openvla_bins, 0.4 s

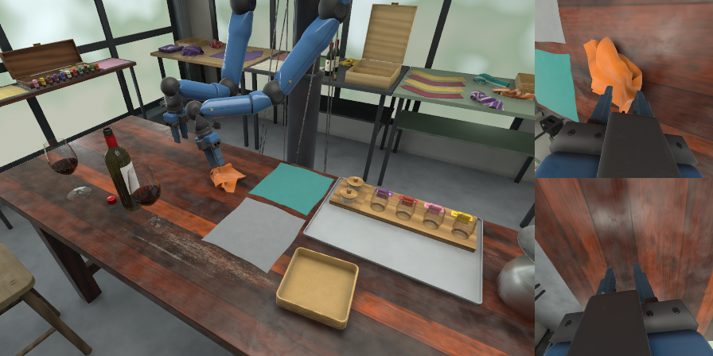R -373 -173 1287, 1 81 59, -53 51 -68, 34. L -207 -62 1223, 31 88 36, -75 -1 66, 40. Base. Camera 724, -1 -81 -59

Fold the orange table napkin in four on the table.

128 128 128 128 128 128 94 128 111 116 136 139 143 107 128 128 128
